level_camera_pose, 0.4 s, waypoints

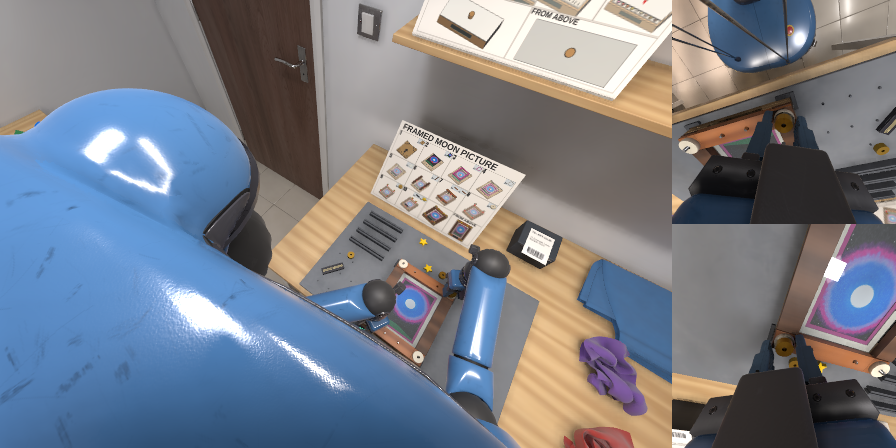R 357 792 228, 0 100 0, -99 0 14, 33. L 92 793 153, 0 100 0, -41 0 91, 33. Base. Camera 862, 0 86 51, 100 0 0
R589698307500600500401500514033 L523698288500600500459500591033 B500500500

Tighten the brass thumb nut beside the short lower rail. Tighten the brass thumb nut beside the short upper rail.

R589698307500600500407500463033 L523698288500600500419500559033
